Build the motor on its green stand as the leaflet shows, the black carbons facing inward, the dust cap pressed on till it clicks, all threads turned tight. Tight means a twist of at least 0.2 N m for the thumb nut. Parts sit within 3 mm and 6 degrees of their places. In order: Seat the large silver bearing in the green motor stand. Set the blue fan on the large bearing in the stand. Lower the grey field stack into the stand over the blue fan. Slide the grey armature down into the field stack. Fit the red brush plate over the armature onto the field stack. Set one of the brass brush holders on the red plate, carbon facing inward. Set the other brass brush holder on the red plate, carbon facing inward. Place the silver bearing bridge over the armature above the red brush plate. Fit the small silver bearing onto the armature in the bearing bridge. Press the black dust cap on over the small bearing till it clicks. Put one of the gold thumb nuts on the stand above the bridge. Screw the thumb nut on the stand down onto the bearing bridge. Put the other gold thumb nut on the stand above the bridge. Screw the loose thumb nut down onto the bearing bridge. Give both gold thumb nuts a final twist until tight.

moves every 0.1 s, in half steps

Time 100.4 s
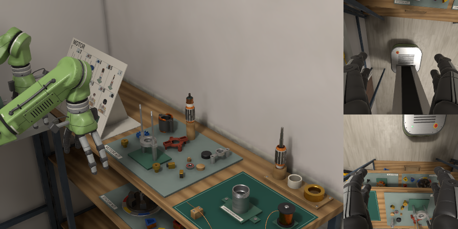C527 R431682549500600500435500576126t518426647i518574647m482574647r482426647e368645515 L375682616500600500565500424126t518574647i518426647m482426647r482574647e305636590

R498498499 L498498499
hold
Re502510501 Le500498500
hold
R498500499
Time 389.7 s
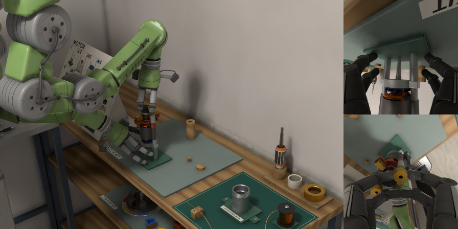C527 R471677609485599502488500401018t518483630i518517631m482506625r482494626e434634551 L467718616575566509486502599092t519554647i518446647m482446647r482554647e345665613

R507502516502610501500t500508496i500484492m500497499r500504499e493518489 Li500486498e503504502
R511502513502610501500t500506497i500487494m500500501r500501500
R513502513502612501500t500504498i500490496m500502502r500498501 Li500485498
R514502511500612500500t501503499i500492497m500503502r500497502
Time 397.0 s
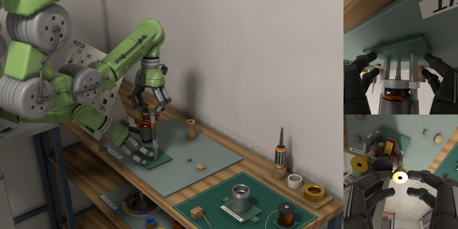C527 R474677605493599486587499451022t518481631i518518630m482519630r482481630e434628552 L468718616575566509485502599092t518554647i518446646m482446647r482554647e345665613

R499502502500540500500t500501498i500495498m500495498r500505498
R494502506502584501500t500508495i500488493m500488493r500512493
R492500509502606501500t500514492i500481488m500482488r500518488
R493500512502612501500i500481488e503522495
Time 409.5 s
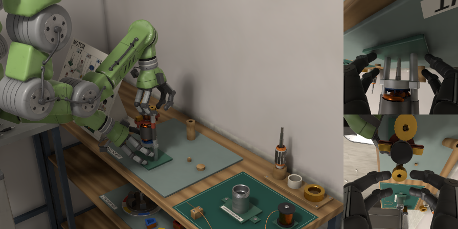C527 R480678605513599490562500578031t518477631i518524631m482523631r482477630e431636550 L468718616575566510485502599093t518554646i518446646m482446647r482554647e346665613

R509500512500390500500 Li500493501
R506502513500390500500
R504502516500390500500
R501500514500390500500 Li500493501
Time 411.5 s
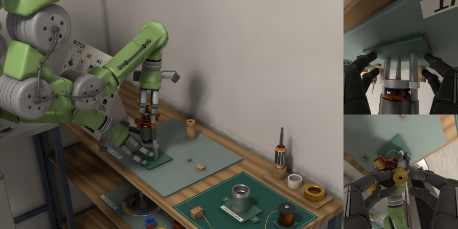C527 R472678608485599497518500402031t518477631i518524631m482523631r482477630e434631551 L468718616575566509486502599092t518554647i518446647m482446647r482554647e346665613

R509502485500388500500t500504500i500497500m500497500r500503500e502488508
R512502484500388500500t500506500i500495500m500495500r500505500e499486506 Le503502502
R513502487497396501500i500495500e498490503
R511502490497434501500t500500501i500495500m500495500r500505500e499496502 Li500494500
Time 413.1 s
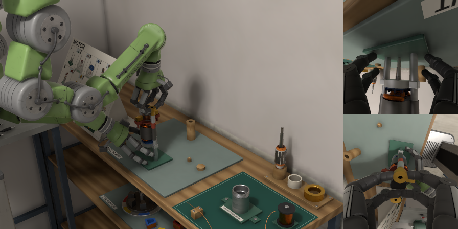C527 R473678612490599512427500432018t518483630i518517630m482507627r482493626e433640549 L468718615575566510485502599092t518554646i518446646m482446647r482554647e346665613

R518502508500610500500t501502499i500494498m500505502r500495502 Li500494501
R520502505500612500500t501501499i500495498m500505502r500495502
R522502502502612501500i500496498 Lt501499501
R522504499502612501500m500503501r500497501
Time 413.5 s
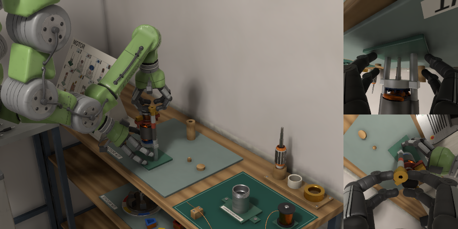C527 R477678613501599516400500505019t519482630i518518631m482512629r482488629e432648549 L468718615575566509485502599092t518554646i518446647m482446647r482554647e346665613

R521502496500610500500i500495498m500501500r500500501
R520502493500610500500t500503499i500491497m500497499r500503499
R518502490500612500500t500506498i500488495m500493497r500507497e499502506
R517502487500612500500t500507497i500487494m500492496r500508496e496488502 Le503496502
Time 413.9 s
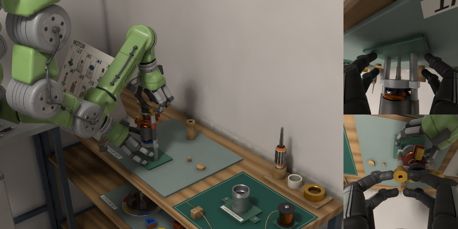C527 R480678612512599511434500575018t519482630i518517630m482510628r482489628e432651550 L468718615575566510485502599092t519554647i518446647m482446647r482554647e346665613

R515504483500610500500t499509496i500486494m500493497r500507497e496478502 Le503500502
R510502483500612500500t499507497i500489496m500498500r500502500e498476503 Lt500499500e501506503
R509502482500612500500t500505498i500491498m500501502r500499502e500470504 Le501506503
R506504482500612500500t500504498i500493498m500503502r500497502e500464504 Lt500499499i500495500e502504504
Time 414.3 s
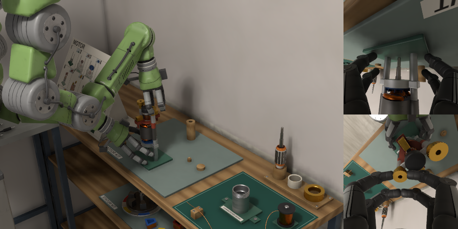C527 R481678608516599499508500600018t518483631i518517631m482507627r482493627e431646550 L468718615575566510485502599092t519554647i518446647m482446647r482554647e346665613

R501502482500610500500i500494498m500504502r500496502e501458505 Le501500503
R498502485500612500500t500503498i500495498e504458505 Le502500504
R495504485500612500500t500503499m500503501r500497501e506458506 Le502500501
R494502487500612500500i500496499e508470510
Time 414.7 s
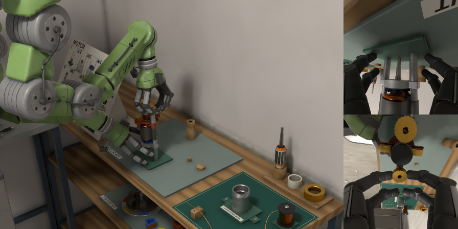C527 R479678605511599488577499564019t518481631i518516631m482510629r482489629e432637551 L468718616575566509485502599092t518554646i518445646m482446647r482554647e346665613

R492502490499604502500i500497499m500502501r500498501e508486510
R495502492499568502500t500503499e508496507
R500504496500528500500e502500501 Lt500499501
Rr500499500 Li500496501
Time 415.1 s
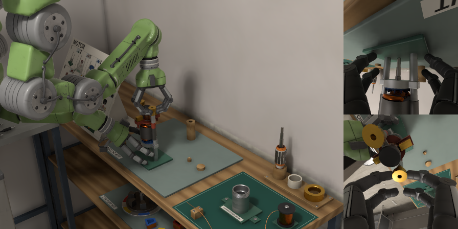C527 R477678604503599484598500519019t518481631i518516631m482512630r482488630e433635552 L468718616575566509485502599092t518554646i518445646m482446647r482554647e346665613

hold
Rr500501500
Rt500501500i500499500r500501500
Rt500499500i500501500r500499500
Rt500498500m500502500
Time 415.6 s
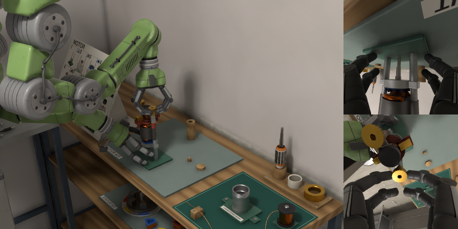C527 R477678604504599484598499519021t518480631i518517631m482512630r482487630e433635552 L468718615575566510485502599092t518554647i518446646m482446647r482554647e346665613

Rt500498500i500502500m500503500r500497500
Rt500498500i500503500m500504500r500497500
Rt500495500i500506500m500508500r500492500 Li500496501
Rm500508501r500492501
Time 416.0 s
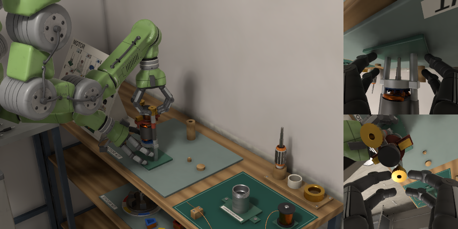C527 R478678603504599484598499519029t518476631i518521631m482518630r482482630e433635552 L468718615575566510485502599092t518554647i518446646m482446647r482554647e346665613

Rt500498500m500507501r500493501
R503500499t500501500
hold
Ri500500499 Lt501499500
R504502500500492500500
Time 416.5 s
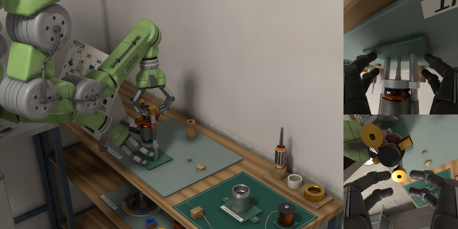C527 R478678604504599484598499519031t518476631i518523631m482523631r482477631e433635552 L468718615575566510485502599092t518554647i518446646m482446647r482554647e346665613

R509502501500454500500
R514500504499412502500
R516500507499392502500
R515500509500388500500e487498483 Le503502502
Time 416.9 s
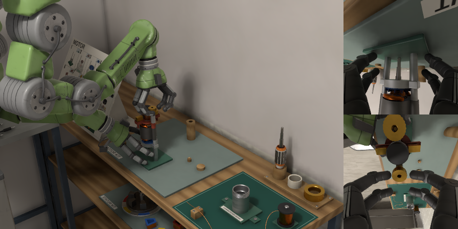C527 R480678605510599487576500565031t518476631i518523630m482523631r482477631e432636551 L468718615575566509486502599092t519554647i518446646m482446647r482554647e346665613

R512500512500386500500e486498480
R508502514500386500500e488498481 Li500497501
R507502516500388500500e490506485 Lt500499500
R504502516500386500500e492506486
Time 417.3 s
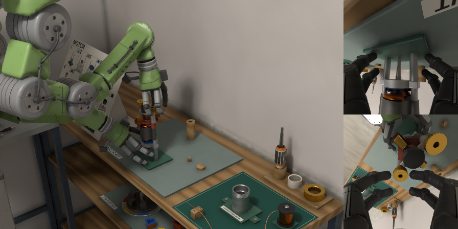C527 R481678608516599499504500600031t518476631i518523630m482523631r482477631e429636547 L468718615575566509486502599092t519554647i518446646m482446647r482554647e346665613

R501502514500386500500e495506488
R492502514499386502500e496504491
R488502512500386500500i500501501e498504492
R489502510500386500500e502504497
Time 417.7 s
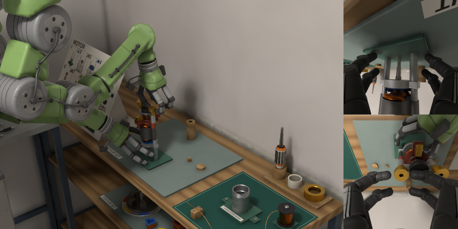C527 R480678612512599511429500571030t518476631i518523629m482523631r482477631e429636545 L468718615575566509485502599092t518554647i518446646m482446647r482554647e346666613

R489502507500386500500i500501502e503500499 Lt500498500
R486502503500386500500e507498504
R486502501500386500500e509498505
R485502498500386500500e511496509
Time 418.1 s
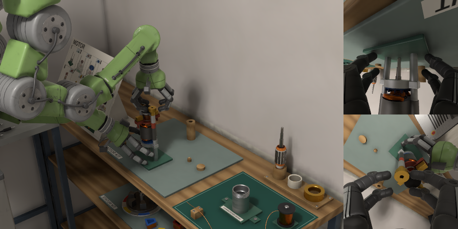C527 R476678613500599516400500497031t518476631i518524631m482523631r482477631e430636546 L468718615575566509485502599092t518554646i518446646m482446647r482554647e345666613

R487502495500386500500e512494512
R489502491500386500500i500500499e512490512
R491500488500386500500e512488514 Le503498502
R493500484500386500500e512486514 Le503502502
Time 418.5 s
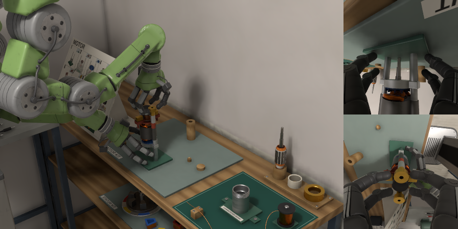C527 R473678611488599511434500425031t518476631i518524631m482523631r482477631e432634548 L468718615575566509485502599092t518554646i518446646m482446647r482554647e346665613

R496500484500386500500e511488513
R499500483500386500500t500503500i500497500m500497500r500503500e508480514 Le503500502
R502500485500386500500t500509500i500492500m500495500r500505500e506480513 Le503502502
R505502484498392499500t500510500i500490500m500495500r500505500e503486511
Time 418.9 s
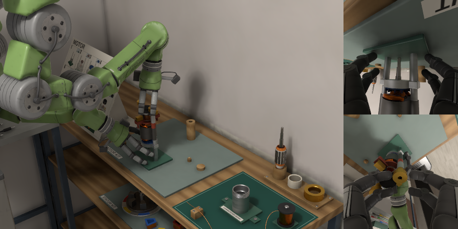C527 R472678608484599499510500400026t518480631i518521631m482521631r482479631e434631551 L468718615575566509485502599092t518554646i518446646m482446647r482554647e346665613

R504500489500430500500t500503500i500495500m500495500r500505500
Rt500496500i500500499m500495500r500505500
Ri500500499m500495500r500505500
R502504497500500500500t500505496i500488494m500491495r500509495
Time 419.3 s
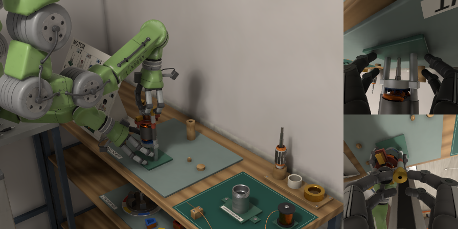C527 R472678606486599494540500408022t518480631i518518631m482515631r482485631e434630551 L468718615575566509485502599092t518554646i518446646m482446647r482554647e346665613

Rt500513493i500478488m500483488r500517488
Rt500520489i500472481m500477482r500523482
Rt500521487i500470478m500479484r500521484
Rt500526482i500464469m500475480r500525480
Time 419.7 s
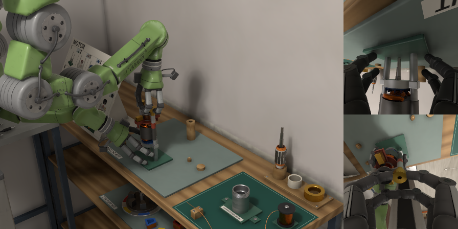C527 R472678606486599494540500408018t518482630i518516630m482506624r482494624e434630551 L468718615575566509485503599092t518554646i518446646m482446647r482554647e346665613

R503500499500506500500t501526480i500463467m500475479r500525480
R500502504500536500500t501528479i500461465m500473477r500527478
R499502509500568500500t500528478i500461464r500527477
R500502512499586502500m500472475r500527476 Lt501498501
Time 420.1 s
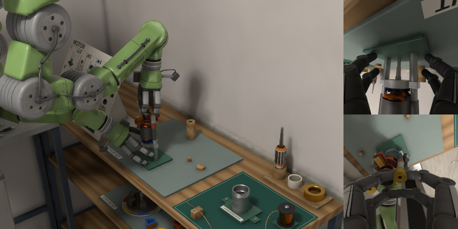C527 R472678607485599497517500401017t518483631i518516631m482506626r482495626e434632551 L468718615575566509485502599092t518554646i518446646m482446647r482554647e346665613

R503502511501584503500i500460463r500527475e497518493 Le503502502
R503502507502556501500e499508495
hold
hold
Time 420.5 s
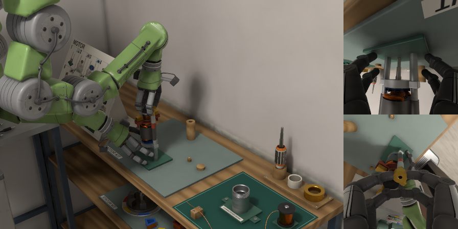C527 R472678609485599504476500403017t518483631i518516631m482506627r482495626e434635550 L468718615575566510485502599092t519554647i518446646m482446647r482554647e346665613

Lt500498500
R502502501500506500500
R504502505500536500500e498506496
R507502511502568501500
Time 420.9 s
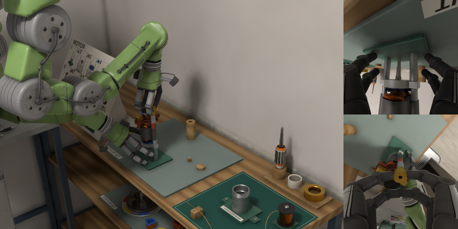C527 R472678610486599505467500406017t518484631i518516631m482506627r482495626e434635550 L468718615575566510485502599092t519554647i518446646m482446647r482554647e346665613

R509502512502586501500
R510502511502584501500
R509502508502556501500
hold
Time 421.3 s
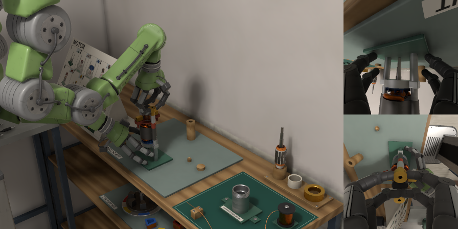C527 R473678612490599512423500436017t518484631i518517631m482506627r482495626e433641549 L468718615575566510485502599092t518554647i518446647m482446647r482554647e346665613

hold
hold
R509502505500536500500 Lt500497500
R514502508500572500500
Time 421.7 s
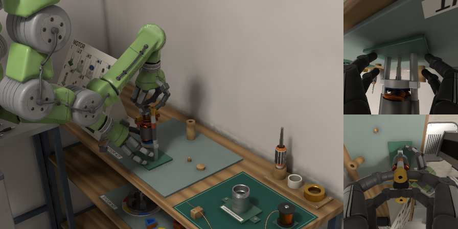C527 R474678612491599513417500444017t518484631i518517631m482506627r482495626e433642549 L468718615575566510485502599092t518554647i518446647m482446647r482554647e346665613

R516502507501588498500
R518502506501584498500e495522497
R514502504501554498500
R510502503500522500500
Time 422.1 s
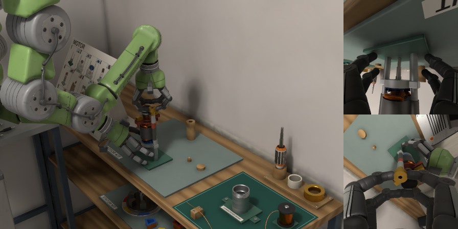C527 R476678613499599516400500495017t518484631i518517631m482506627r482495626e432646548 L468718615575566510485502599092t518554647i518446647m482446647r482554647e346666613

hold
hold
R512502503501536498500
R518502501501572498500
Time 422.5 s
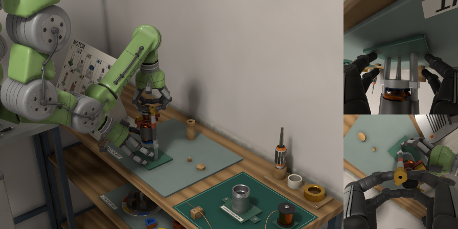C527 R476678613501599515400500506017t518484631i518517631m482506627r482495626e432647549 L468718615575566510485502599092t518554647i518446647m482446647r482554647e346666613

R519502500501590498500
R520502498501586498500
R517502499500556500500
hold
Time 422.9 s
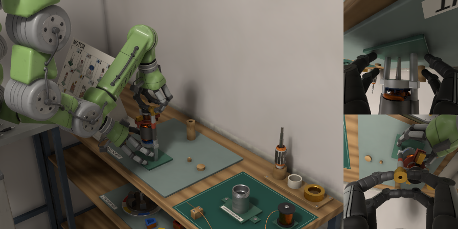C527 R479678612509599513417500556017t518484631i518517631m482506627r482495626e432650549 L468718615575566510485502599092t518554647i518446647m482446647r482554647e346666613

Lt501497500
hold
R511502502501504498500
R512502500501524498500
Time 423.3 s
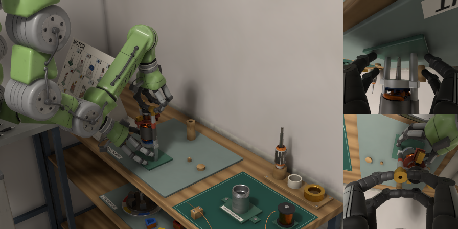C527 R479678612509599513420499560017t518484631i518517631m482506627r482495626e432650549 L468718615575566510485502599092t519554646i518446647m482446647r482554647e346666613

R515502498499544497500
R516502496498554499500e501498505 Lt500498500
R516502496498554499500e501496503
R514502497499536497500e501498503
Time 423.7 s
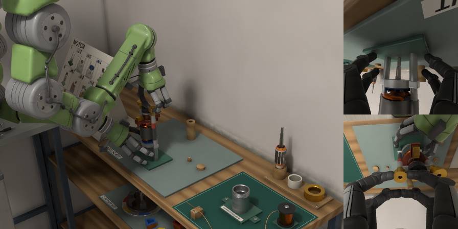C527 R480678611512599509444499583017t518484631i518516631m482506627r482495626e432650550 L468718615575566510485502599092t519553646i518446647m482446647r482554647e346665613

R513502498499516497500
R512502500499506497500
hold
Rt500522484i500466473m500477481r500522482
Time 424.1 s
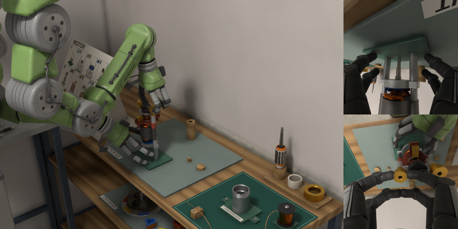C527 R480678611512599509446499584017t518484631i518516631m482506627r482495626e432650550 L468718615575566510485502599092t519554646i518446647m482446647r482554647e346665613

Rt500508496i500486494m500491495r500509495
Rt500499500i500499500m500499500r500501500 Li500498501
Ri500501500m500501500r500499500 Lt500499501
Rt500498499i500501500m500502500r500498500
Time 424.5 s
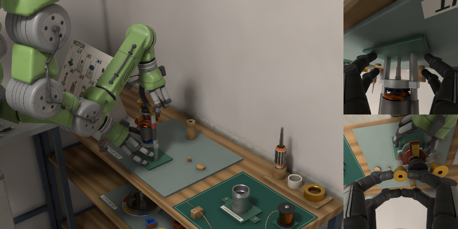C527 R480677611513599508447500585020t518482632i518518631m482507628r482494627e432650550 L468718615575566510485502599092t518554647i518446647m482446647r482554647e346665613

Rt500498499i500502500m500502499r500498499
Rt500495499i500505500m500507500r500493500 Lt500499500
Rt500493499i500510500m500513502r500486502
Rt500496500i500511500m500513503r500486503
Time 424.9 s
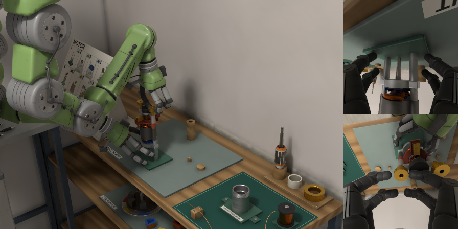C527 R481678611514599508448500585031t519476630i518523630m482516628r482485628e432650550 L468718615575566510485502599092t518554647i518446647m482446647r482554647e346665613

Ri500510500m500510503r500490503
Ri500508501r500495502
Rt500501500r500497501
Ri500503501
Rm500501500
Ri500501501
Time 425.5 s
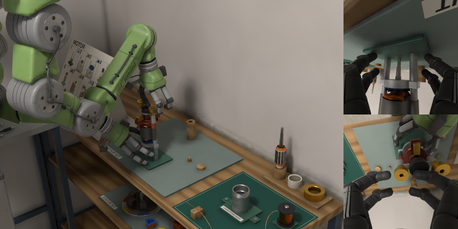C527 R481678611514599508447500585037t519476631i518530630m482523630r482477630e432650550 L468718615575566510485502599092t518554647i518446647m482446647r482554647e346665613

R502492501500494500500 Li500498500
R501480503500482500500i500500502e499478497 Le503502502
R494478510500446500500i500497501e498472496 Le502504501
R484486519500408500500i500494500e498474496 Lt501500500e501504503
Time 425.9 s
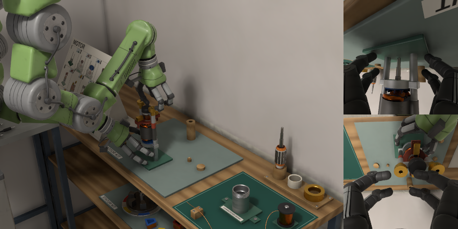C527 R480674612512599510433500574037t519476631i518530631m482523631r482477630e432647550 L468718615574566510485502599092t518554647i518445646m482446647r482554647e346665613

R474492529500388500500i500494499 Li500499501
R465496535500386500500
R459500538500384500500 Li500499502
R457500537500384500500
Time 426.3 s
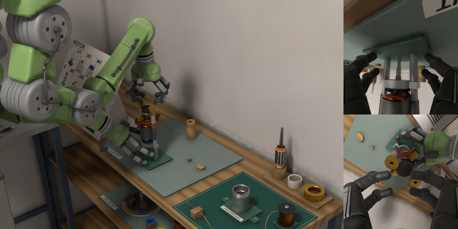C527 R472673619501599515400501502032t519476631i518524630m482524631r482477630e432642551 L468718615575566510485502599092t519554647i518446646m482446647r482554647e346665614

R460500532502384501500 Lt500499500
R464502525502384501500
R472508511500384500500
R481512500500392500500
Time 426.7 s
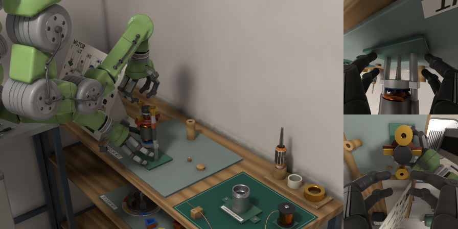C527 R464674624489599511431500427032t519476631i518524630m482524631r482477630e433635555 L468718615575566510485502599092t519554646i518446646m482446647r482554647e346665613

R490510497502430501500
R499504497502472501500
hold
hold
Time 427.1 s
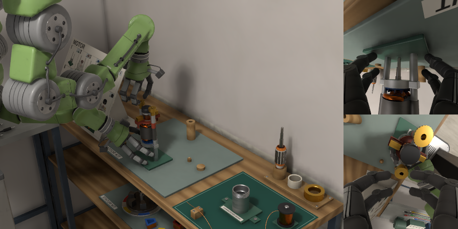C527 R462675624486599507458500409032t519476631i518524630m482524631r482477630e433633556 L468718615575566509485502599092t518554646i518446646m482446647r482554647e346665613

R503500499
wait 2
R501504498
R498508496
R498514496
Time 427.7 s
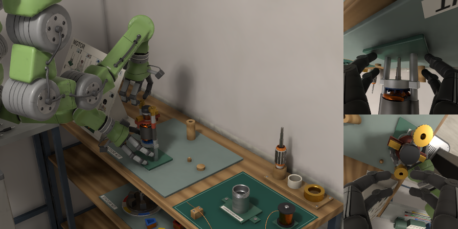C527 R462676623486599507457500410032t519476631i518524630m482524631r482477630e433634555 L468718615575566509485502599092t518554646i518446646m482446647r482554647e346665613

R501516498t500502500i500497500m500497500r500502500
R503512499t500504500i500495500m500495500r500505500
hold
Rt500504500i500495500m500495500r500505500 Lt500499501
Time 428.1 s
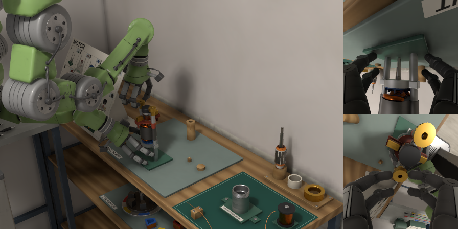C527 R462678623486599507457500410025t519479631i518520630m482520631r482480630e433635555 L468718615575566509485502599092t518554646i518446646m482446647r482554647e346665613

Rt500503500i500495500m500495500r500505500
Rt500503500i500495500m500495500r500505500
Rt500498500i500501500m500495500r500505500
Rm500495500r500505500 Lt500499500
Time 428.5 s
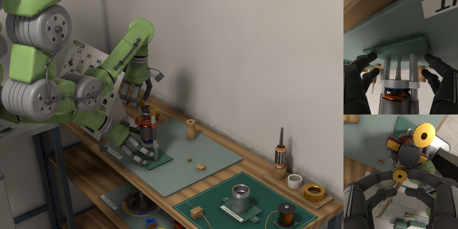C527 R462678623486599507457501410021t519481631i518518631m482514631r482485630e433635555 L468718615575566510485502599092t518554647i518446647m482446647r482554647e346665613

Rm500495500r500505500
Rm500495500r500505500
Rm500495500r500505500
Rm500495500r500505500
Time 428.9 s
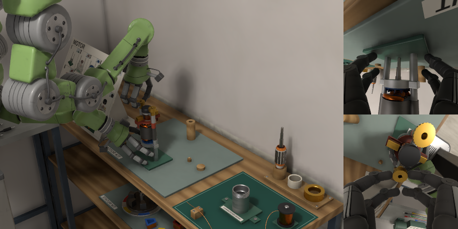C527 R462678623486599507457500410024t519479631i518519631m482509631r482491630e433635555 L468718615575566510485502599092t518554647i518446647m482446647r482554647e346665613

Rm500495500r500505500
Rt500514494i500484491m500486490r500514490 Lt500499500
Rt500505500i500498500m500497500r500502500
Rt500504499i500497499m500496498r500504498
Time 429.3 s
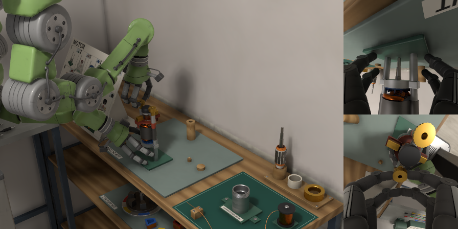C527 R462678623486599507457501410019t519482631i518518630m482506631r482494630e433635555 L468718615575566510485503599092t518554647i518446647m482446647r482554647e346665613

Rt500514493i500481490m500481487r500519488
Rt500523484i500468475m500469470r500531471 Li500500502
Rt500527479i500463467m500465461r500535462
Lt501500499i500500501
R501500498499502502500t501528477i500461465m500464461r500536462
